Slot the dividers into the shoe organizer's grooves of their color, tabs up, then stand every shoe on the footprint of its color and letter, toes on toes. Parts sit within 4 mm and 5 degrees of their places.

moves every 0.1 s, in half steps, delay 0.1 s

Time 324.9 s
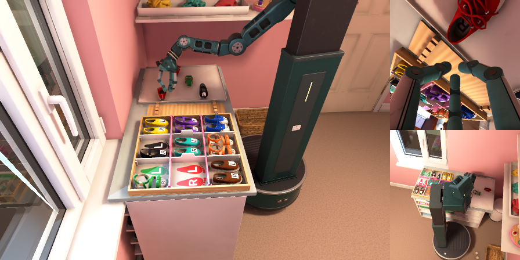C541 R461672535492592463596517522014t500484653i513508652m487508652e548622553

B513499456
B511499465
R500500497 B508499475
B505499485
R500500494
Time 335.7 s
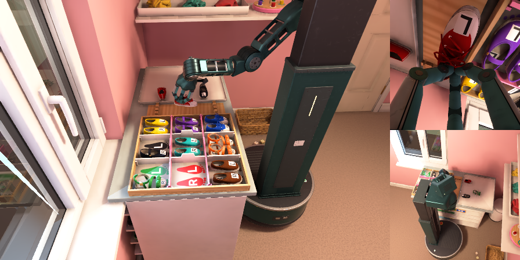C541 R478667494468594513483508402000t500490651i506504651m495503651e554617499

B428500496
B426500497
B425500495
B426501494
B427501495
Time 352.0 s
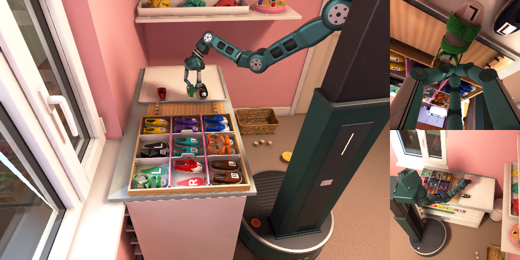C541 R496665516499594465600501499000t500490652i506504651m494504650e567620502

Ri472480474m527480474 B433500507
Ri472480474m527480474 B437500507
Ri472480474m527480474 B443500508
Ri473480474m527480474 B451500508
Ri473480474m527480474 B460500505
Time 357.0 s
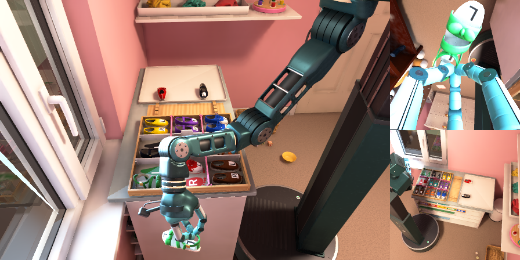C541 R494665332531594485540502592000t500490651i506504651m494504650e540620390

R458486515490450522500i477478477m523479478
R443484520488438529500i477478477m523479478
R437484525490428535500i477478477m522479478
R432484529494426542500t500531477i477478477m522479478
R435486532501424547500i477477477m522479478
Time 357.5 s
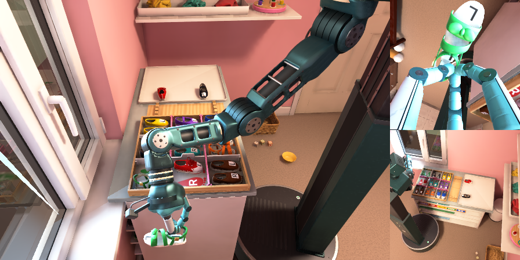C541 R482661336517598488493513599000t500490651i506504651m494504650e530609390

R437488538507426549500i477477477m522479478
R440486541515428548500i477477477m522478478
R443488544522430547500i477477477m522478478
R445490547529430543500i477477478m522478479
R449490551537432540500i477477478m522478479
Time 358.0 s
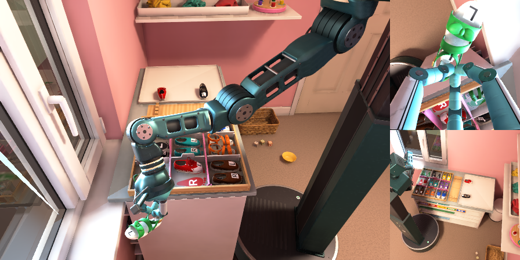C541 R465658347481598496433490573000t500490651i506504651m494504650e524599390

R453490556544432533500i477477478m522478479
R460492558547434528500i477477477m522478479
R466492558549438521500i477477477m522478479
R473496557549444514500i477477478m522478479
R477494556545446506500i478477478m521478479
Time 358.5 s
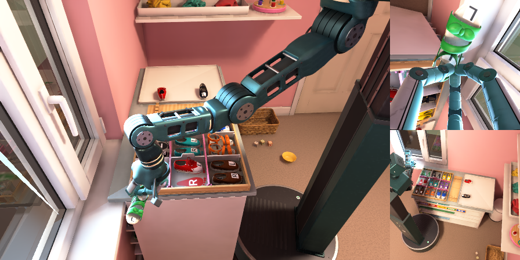C541 R452656361452587510414451513000t500490651i506504651m494504651e524597387

R482494552543448501500i478477478m521478479
R486496551540452498500i478477478m521478479
R487496550538452492500i478477478m521478479
R490496550536452487500i478477478m521478479
R492494549534452484500i478477477m521478479
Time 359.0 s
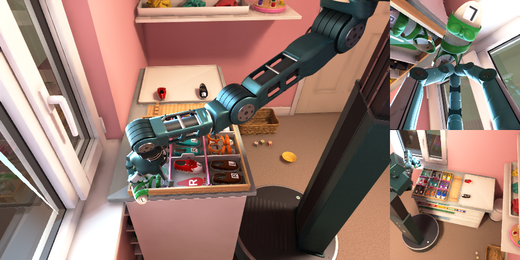C541 R447655375445582517421457456000t500490651i506504651m494504651e524598387

R496498548531452481500i478477477m521478479
R497498549529452478500i478477477m521478479
R500498552527448477500i478477478m521478479
R500498555525442474500i478477478m521478479
R502498558521440472500i478477478m521478479
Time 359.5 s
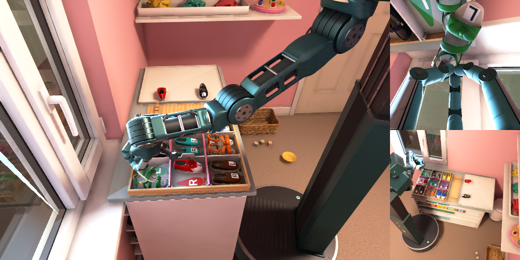C541 R446654388452586517446486417000t500490651i506504651m494504651e524601391

R504500554515444471500t500531476i478477478m520478479
R505502546510452475500i479477478m520478479
R503504531507464484500i479477478m520478479
R501504520505478490500i479476478m520478480
R501504507i479476478m520478480
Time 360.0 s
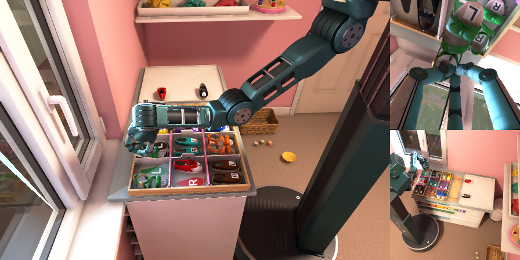C541 R447654401466594509487505401000t500490651i506504651m494504650e526609399

Ri479476478m520478480
R502500499500500500500i479476478m520478480
Ri479476478m520478480
Ri479476478m520478480
R500502500i479476478m520478480
R500514500i479476478m519478480e500512500
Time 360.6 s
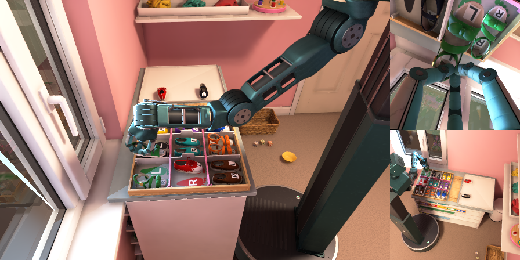C541 R447655402467594509492506401000t500490651i506504651m494504650e527610400

R500530500i479476478m519478480e500530500
R500544500i479476478m519478480e500544500
R500544500i480476478m519478480e500546500
R500536500i480476479m519478481e500540500
R500522500i480476479m519478481e500526500
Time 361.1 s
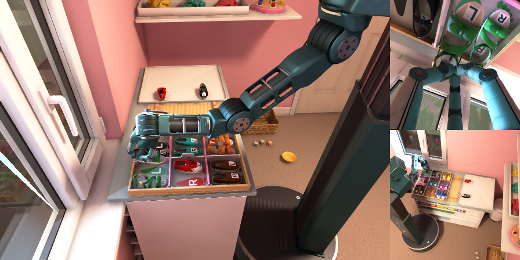C541 R447664402467594509491506401000t500490651i506504651m494504650e527617400

Ri480476479m519478481
Ri480476479m519477481
Ri480476479m519477481
Ri480476479m519477481
Ri480476479m519477481
R500512500499500498500i480476479m518477481
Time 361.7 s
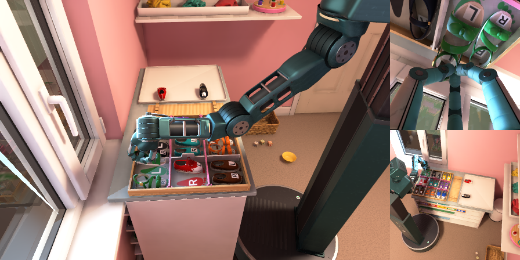C541 R447666402467594509491506401000t500490651i506504651m494504651e526621400

R498534501i480476479m518477481
R498546501500498497500i480476479m518477481
R498548501i480476479m518477481
R500540500i480476479m518477481
R500534500i481476479m518477481
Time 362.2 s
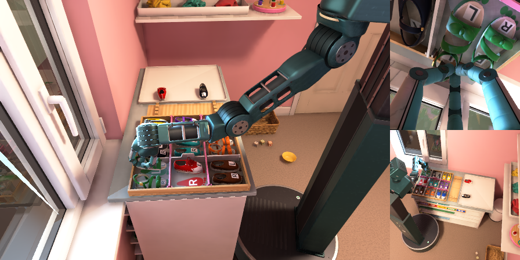C541 R447674402469595508492506400000t500490651i506504651m494504651e526620400

R500524500i481476479m518477481
R500516500i481475479m518477481
R500510500i481475479m518477481
R500506500t500530477i480477480m518479482
R500502500t500516491i489490492m510491493
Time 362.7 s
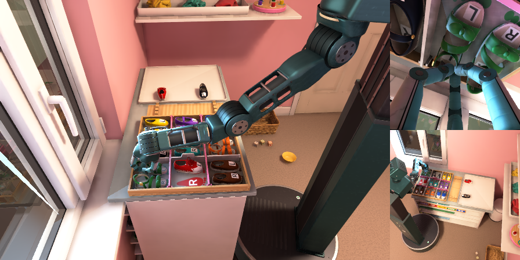C541 R447680402469595508492506400000t500490651i506504651m494504651e526620400

Rt500499500i499500500m501500500
Ri501500500m499500500
Rt500499500i501501500m499501500
Rt500500499i502501499m498501499
Rt500498499i503502500m497502500
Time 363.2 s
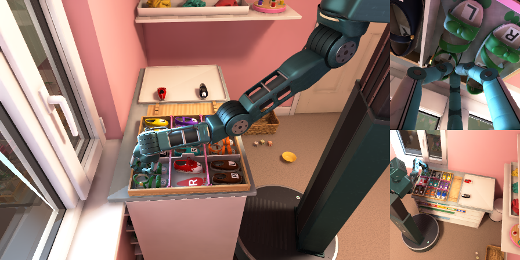C541 R447680402469595508492506400004t500487652i508505651m492505651e526620400

Rt500495500i508504501m493504501
Rt500493500i509505501
Rt500496501i506503501m495503501
Rt500499501i502501501
hold
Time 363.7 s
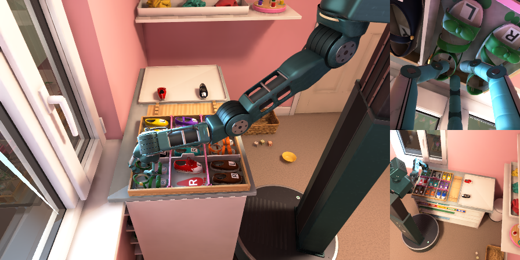C541 R447680402469595508492506400021t500480652i517510652m484509652e526620400

Rt500501500
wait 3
R500496500
R500492500
R500484500
R501478502
R500468500
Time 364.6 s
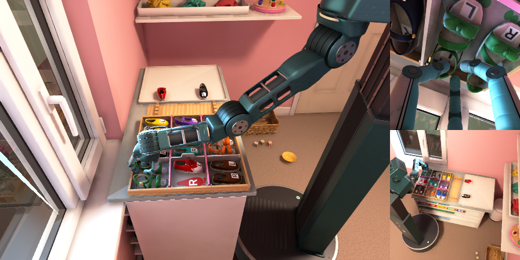C541 R447679402469595508492506400020t500481653i516509653m484509652e526620400

R500464503498502501500t500503500i497499500m502499500
R497472508497508503500t500504498i495497498m504498498
R494488521497516505500t500513494i484491491m516491492
R484494540496530511500t500501499i498499499m501499499
R477492559493544516500t500507497i491495495m508495495
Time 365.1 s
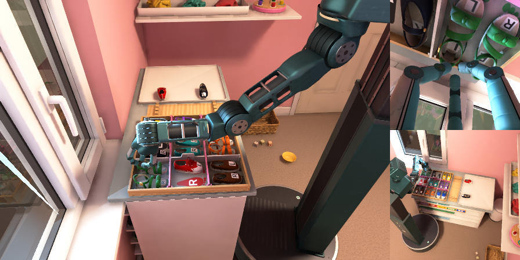C541 R446672404467594509487504401007t500487650i510506650m490506650e526620401

R472492581488558523500t500495503i506504504m494503504
R472494597484568527500t500501500i498499499m502499499
R474496609478574529500t500507497i490494494m511494494
R477494612475574529500t500497502i504503503m496502503
R484496616472572529500i507504504
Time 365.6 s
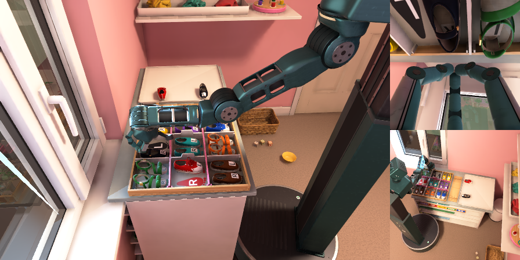C541 R439670425455588518440485422000t500490649i506504648m493504648e519613411

R488496618468570530500
R495498620463568531500
R500496623461566531500
R510498628459566529500
R515498629458564528500
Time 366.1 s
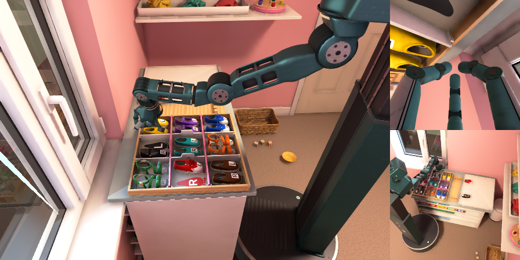C541 R436669456446581524416450480013t500485652i513507652m487507653e518611431

R525500628457564526500
R532500627455562525500
R541500625454562526500
R548498622454562526500
R559500618455564525500
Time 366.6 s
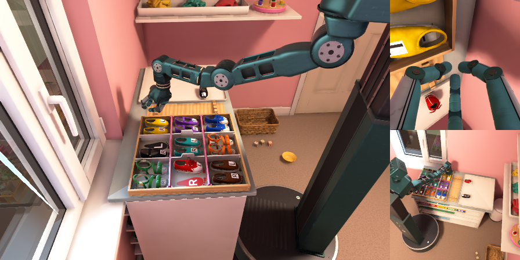C541 R443669490442577526438438548013t500485652i513508652m487508653e525611455

R563502614457564524500
R571502611456566522500
R575502604456566519500
R581502599458568515500
R586502592459570511500
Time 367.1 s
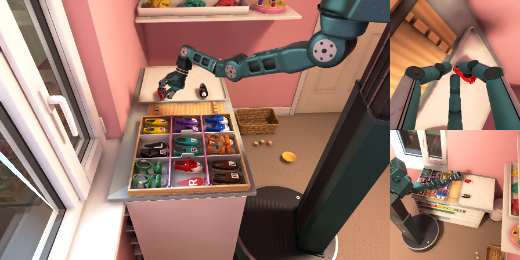C541 R460669520443577529492459591013t500485652i513508652m487508653e539613473

R588500585461572507500
R590502578463572506500
R593502573466574503500
R597504567469576500500
R597506562472578495500
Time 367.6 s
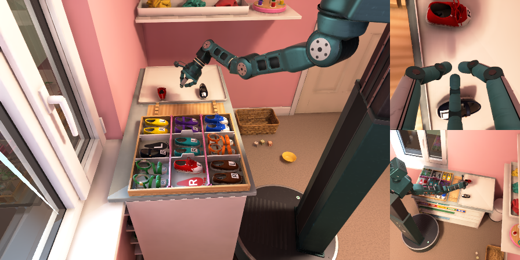C541 R483670542459585534554493584013t500485652i513508652m487508653e553617482

R596506557476576494500
R586506545481568493500
R572508536485556492500
R551508522491540492500
R533506514495526494500
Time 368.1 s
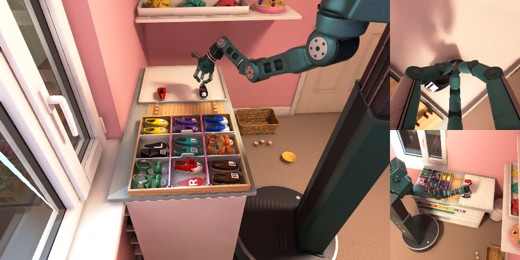C541 R507672555485593533593502537013t500485652i513508652m487508653e562622484

R515504505
hold
R500500500500500500500
hold
R500502500
R500518500
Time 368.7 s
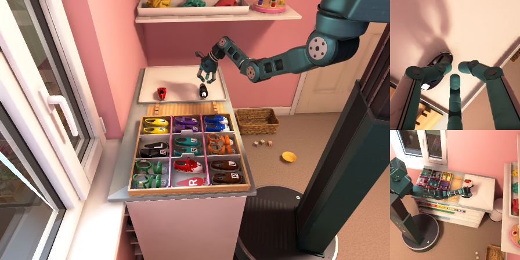C541 R512673557491594532597501526013t500485652i513508652m487508653e563622484

R502532499500502500500
R500536500
R499534498
R499526498
R500518500t500503500i498499500m503498500
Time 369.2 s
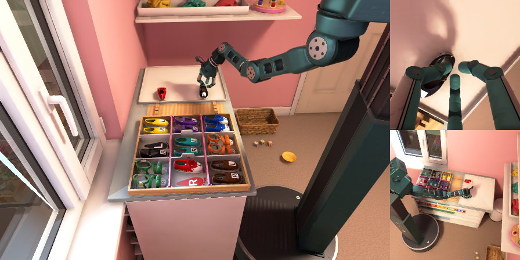C541 R512681557491594532597500525013t500485652i513508652m487508653e563622483

R500510500t500505500i496498500m505497500
R500506500t500505500
Rt500499500i496498500
Ri496498500m501500499
Ri495497500
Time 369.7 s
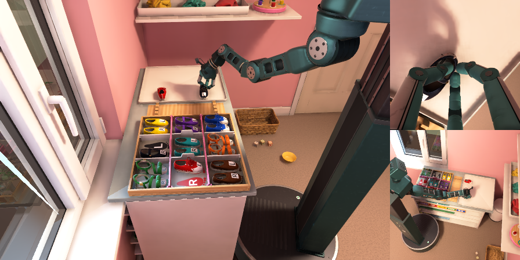C541 R512682557491594533597501525007t500487653i509505653m490506654e563622484

Rt500501500i499500500m502499499
R502498499t500512494i487492491m516491491
R502492499t500523487i474485479m528484479
R500476500t500526484i471483474m530483475
R498462501t500521488i477486481m523487482
R500450500t500520488m524486481
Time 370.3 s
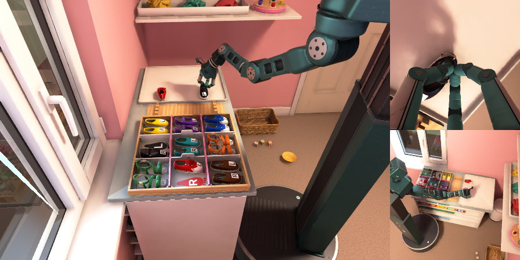C541 R512680557491594532597500525000t500489652i506503651m494503651e563623483

R500446500
R500454500
R500468500t500522486i474485477m527484477
R500484500t500525483i471483473m530483473
Rt500527481i468482469m532481469
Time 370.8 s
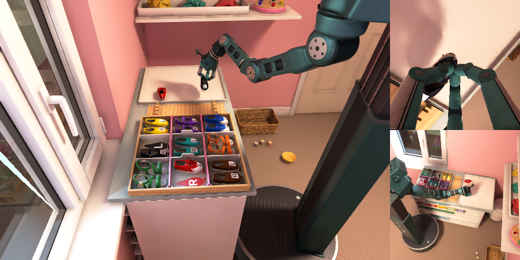C541 R512669557491594533597501525000t500489652i506503651m494503651e563622484

hold
Rt500522486i474485477m527484477
Rt500519489i477487481m524486481
R503500500
hold
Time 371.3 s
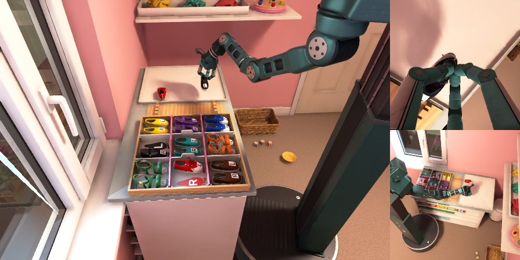C541 R512668557491594532597500525000t500490651i505503651m494503651e563622484

R499494493500496500500
R487488482500488500500
R469484461499474498500
R452484441500462497500
R435486421502448496500
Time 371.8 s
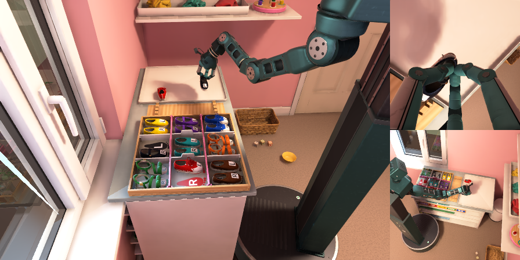C541 R509666553489594531594500534000t500489652i505503651m494503651e562623483

R424492407503438495500t500521487i475486479m525485479
R419496401503432495500t500523485i472484475m528484475
R420502403503434497500t500526482i470482471m531482471
R430504415503442497500t500527481i468482469m532481469
R442510429502452499500
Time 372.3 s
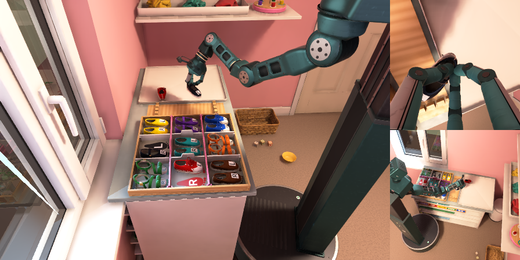C541 R490665530477594525564495577000t500490651i505503651m494503651e553623477

R460512453502466499500
R475512471500480500500t500522487i474485477m527484477
R490506488t500519489i477487481m524486481
hold
R502500499499500498500
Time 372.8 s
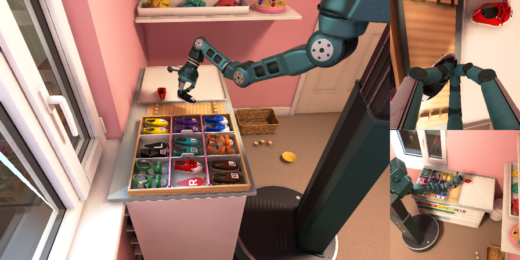C541 R480667518471594520540493591000t500489651i505503651m494503651e547621474

hold
hold
R500522500500498500500
R498542501
R501550502
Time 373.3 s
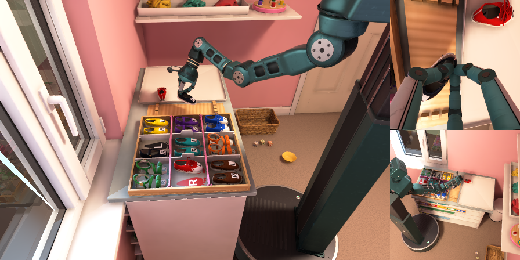C541 R480670518472594519540493592000t500489652i505503651m494503651e547621474

R500544500t500521487i475486479m525485479
R502540499t500519489i477487481m524486481
R500532500
R500522500
R500512500
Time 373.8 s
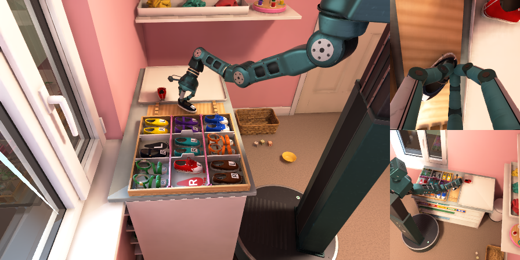C541 R480680518472594519539494592000t500489652i505503651m494503651e547621474

R500506500
R500504500t500515492i482490487m519489487
Rt500505497i494496496m507496496
Rt500499500i501500500m499500500
Rt500499500
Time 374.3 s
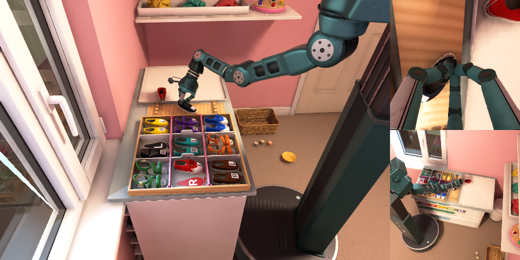C541 R480682518472594519540493592001t500488652i507504652m493504652e547621474

Rt500499500i501501500m499501500
Rt500498500i502501500m498501500
Rt500495500i506503500m493504500
Rt500493500i506504500m491505500
R500502500t500493500i506503500m491505500
Rt500494501i504502501m496502501
Rm500500501
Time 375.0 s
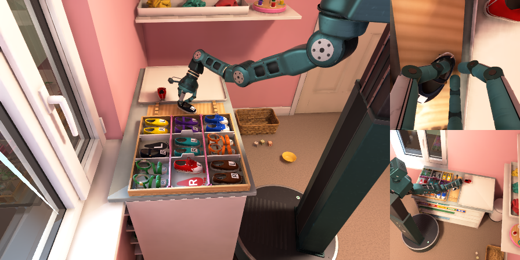C541 R480682518472594519540494592017t500481652i513508652m485509651e547621474

hold
R500500500
hold
Rt500499501
Rt500500501
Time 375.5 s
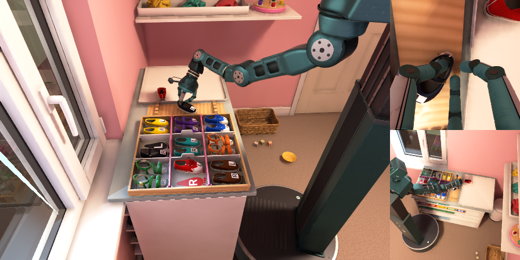C541 R480682518472594519540494592021t500478652i515509653m485509652e547621474

hold
hold
Rt500501500
hold
R500498500
